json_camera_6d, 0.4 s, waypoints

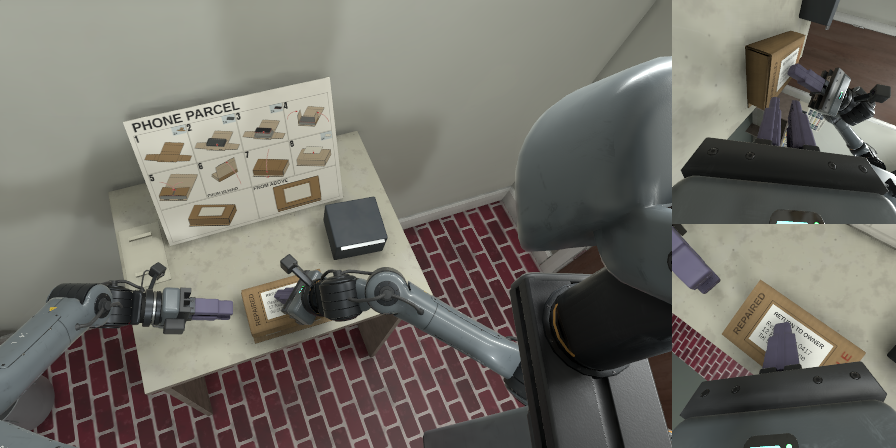R -110 152 999, -58 12 81, 45 -78 43, 0. L -221 172 955, 91 10 40, 39 -51 -77, 14. Base. Camera 1826, 8 -45 -89
{"right": {"position": [-0.110, 0.152, 0.999], "rotation": [-0.683, -0.611, -0.401, 0.446, -0.783, 0.434], "gripper": 0.000}, "left": {"position": [-0.221, 0.172, 0.955], "rotation": [-0.125, -0.857, 0.501, 0.393, -0.506, -0.768], "gripper": 0.014}, "base": [0.000, 0.000, 0.000]}

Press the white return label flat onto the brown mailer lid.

{"right": {"position": [-0.142, 0.160, 0.993], "rotation": [-0.682, -0.611, -0.402, 0.446, -0.783, 0.434], "gripper": 0.000}, "left": {"position": [-0.221, 0.172, 0.955], "rotation": [-0.126, -0.855, 0.503, 0.401, -0.508, -0.763], "gripper": 0.014}, "base": [0.000, 0.000, 0.001]}
